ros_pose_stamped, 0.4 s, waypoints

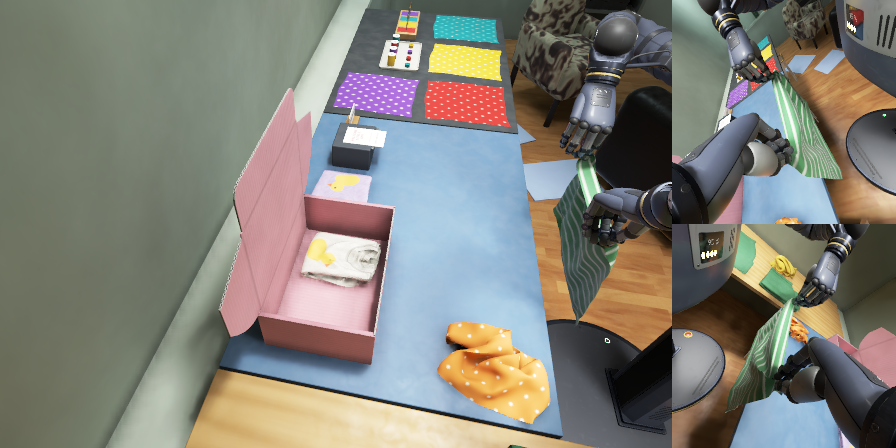R 317 -150 1037, -1 0 -100, 14 99 0, 0, tips 14 40 125, 21 52 126, 6 48 126, -12 47 122, -28 49 110. L 319 97 1037, 0 0 -100, -13 99 0, 0, tips 14 -46 123, 22 -56 127, 6 -47 124, -12 -47 122, -28 -49 110. Base. Camera 688 649 1588, 14 -66 -73, -98 -19 -1
right_pose: {position: {x: 0.3173, y: -0.1505, z: 1.0374}, orientation: {x: -0.072, y: -0.997, z: 0.000, w: 0.003}}
right_gripper: {position: 0.0000}
right_thumb: {thumb_x: 0.0143, thumb_y: 0.0396, thumb_z: 0.1246}
right_index: {index_x: 0.0209, index_y: 0.0520, index_z: 0.1261}
right_middle: {middle_x: 0.0058, middle_y: 0.0482, middle_z: 0.1260}
right_ring: {ring_x: -0.0125, ring_y: 0.0468, ring_z: 0.1217}
right_little: {little_x: -0.0279, little_y: 0.0489, little_z: 0.1096}
left_pose: {position: {x: 0.3185, y: 0.0968, z: 1.0367}, orientation: {x: 0.064, y: -0.998, z: -0.002, w: 0.001}}
left_gripper: {position: 0.0000}
left_thumb: {thumb_x: 0.0140, thumb_y: -0.0459, thumb_z: 0.1233}
left_index: {index_x: 0.0218, index_y: -0.0555, index_z: 0.1267}
left_middle: {middle_x: 0.0056, middle_y: -0.0468, middle_z: 0.1239}
left_ring: {ring_x: -0.0124, ring_y: -0.0468, ring_z: 0.1219}
left_little: {little_x: -0.0279, little_y: -0.0492, little_z: 0.1096}
base: {forward: 0.0000, left: 0.0000, turn_left: 0.000}

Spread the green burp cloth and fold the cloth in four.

right_pose: {position: {x: 0.3183, y: -0.1534, z: 0.9789}, orientation: {x: -0.076, y: -0.997, z: -0.001, w: -0.001}}
right_thumb: {thumb_x: 0.0203, thumb_y: 0.0789, thumb_z: 0.1023}
right_index: {index_x: 0.0189, index_y: 0.0292, index_z: 0.1149}
right_middle: {middle_x: 0.0048, middle_y: 0.0360, middle_z: 0.1190}
right_ring: {ring_x: -0.0125, ring_y: 0.0468, ring_z: 0.1218}
right_little: {little_x: -0.0278, little_y: 0.0489, little_z: 0.1096}
left_pose: {position: {x: 0.3197, y: 0.1005, z: 0.9792}, orientation: {x: 0.064, y: -0.998, z: -0.002, w: 0.000}}
left_thumb: {thumb_x: 0.0209, thumb_y: -0.0803, thumb_z: 0.1019}
left_index: {index_x: 0.0192, index_y: -0.0296, index_z: 0.1142}
left_middle: {middle_x: 0.0047, middle_y: -0.0397, middle_z: 0.1187}
left_ring: {ring_x: -0.0124, ring_y: -0.0467, ring_z: 0.1219}
left_little: {little_x: -0.0279, little_y: -0.0501, little_z: 0.1096}
base: {forward: -0.0001, left: 0.0000, turn_left: 0.000}
